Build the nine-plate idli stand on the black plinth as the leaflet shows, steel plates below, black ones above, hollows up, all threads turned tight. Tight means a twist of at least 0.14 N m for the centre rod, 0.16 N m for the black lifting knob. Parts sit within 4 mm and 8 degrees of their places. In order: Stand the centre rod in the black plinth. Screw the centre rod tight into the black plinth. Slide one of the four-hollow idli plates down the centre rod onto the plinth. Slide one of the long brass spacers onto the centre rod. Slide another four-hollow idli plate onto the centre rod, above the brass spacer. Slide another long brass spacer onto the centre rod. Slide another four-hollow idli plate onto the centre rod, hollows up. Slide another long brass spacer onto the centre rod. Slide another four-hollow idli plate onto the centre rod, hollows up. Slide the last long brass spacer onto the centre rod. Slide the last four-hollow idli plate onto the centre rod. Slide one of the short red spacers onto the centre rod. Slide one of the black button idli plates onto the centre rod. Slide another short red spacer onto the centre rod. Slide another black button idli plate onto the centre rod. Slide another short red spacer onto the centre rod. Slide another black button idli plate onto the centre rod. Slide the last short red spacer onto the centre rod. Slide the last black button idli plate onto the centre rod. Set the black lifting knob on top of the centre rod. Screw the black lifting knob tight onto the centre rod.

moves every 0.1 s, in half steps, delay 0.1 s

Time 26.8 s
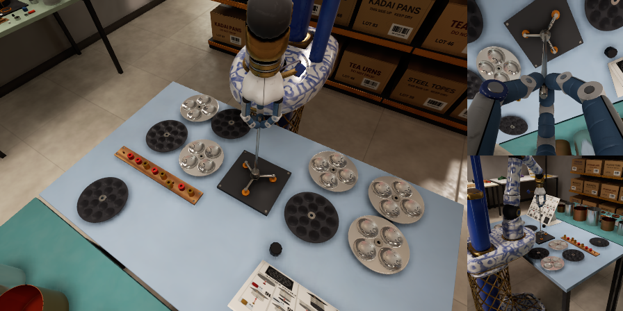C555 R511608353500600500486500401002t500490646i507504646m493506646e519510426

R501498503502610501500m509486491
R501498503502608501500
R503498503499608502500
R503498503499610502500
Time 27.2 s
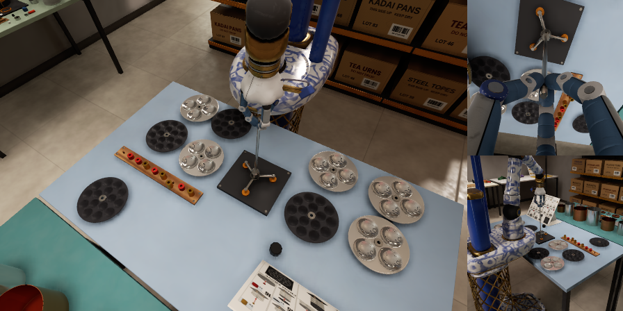C555 R510608353500600500413500450002t500490646i507504646m493506646e520510426

R503498503500608500500
R503498503500608500500
R503498503500608500500
R504498501500610500500m510485491
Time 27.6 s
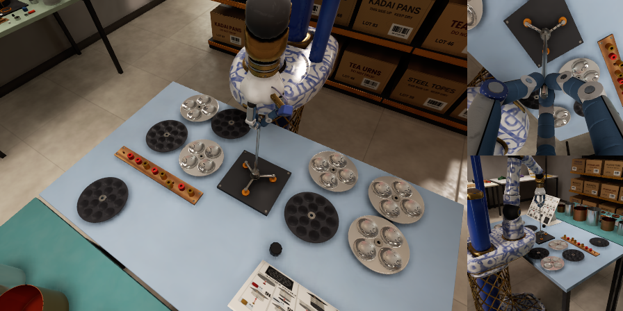C555 R510608353500600500402500518002t500490646i507504646m493506646e521510426

R506498502501608503500
R504498501501608503500
R504498499500604500500i487495492m509485491
R504498499500586500500
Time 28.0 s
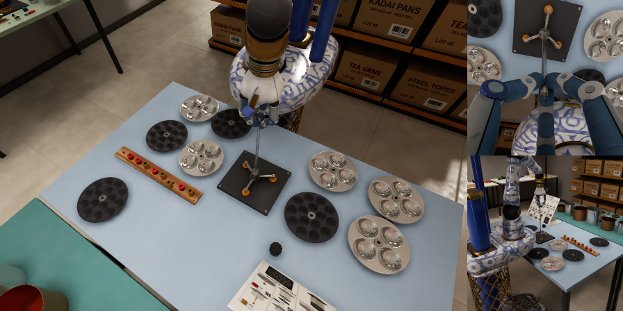C555 R510608353500600500453500588002t500490646i507504646m493505646e522510426

R504498499500562500500
R504498499500534500500
hold
hold
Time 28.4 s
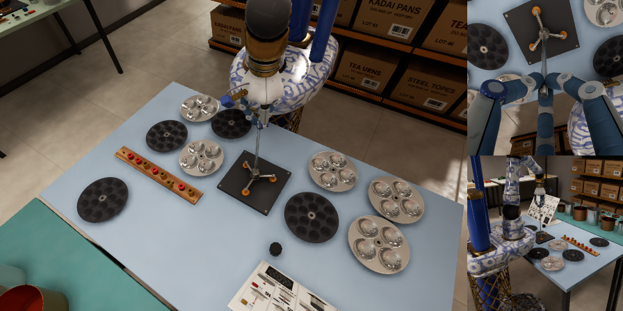C555 R510608354500600500490500600002t500490646i508504646m492503646e522510426

R500500500500500500500
Ri486494492m512490491
Rt499510495i486492492m512498494
Rt499509495i486491491m511503497
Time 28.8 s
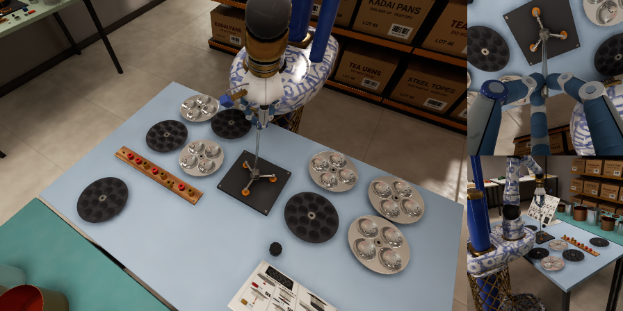C555 R510608353500600500491500600003t500491646i507505646m491494643e522510425

R503498503500498500500t499508495i488492492m509502497
R504498501500486500500t500503498i495497497m504501498
R504498501500470500500t500500499i500501500m500499499
R504498501500442500500t500499500i501501500m499500499
R504500501501412498500t500498500i501501500m498502500
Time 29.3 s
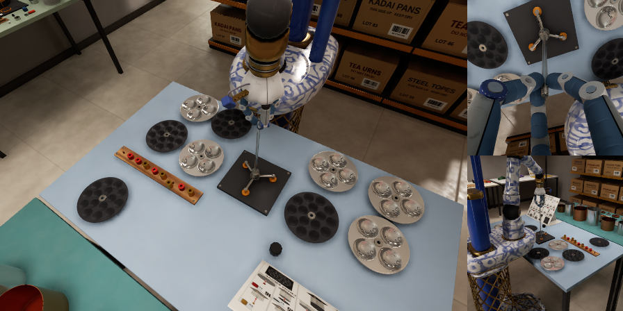C555 R510608353500600500481500598005t500489646i508506647m490495644e522510425

R502500501501396498500t500497500i501501499m497502500
R500500500499392497500t500497500i501501499m497502500
R500500500499392497500i501500499
R500500500500394500500i501500499
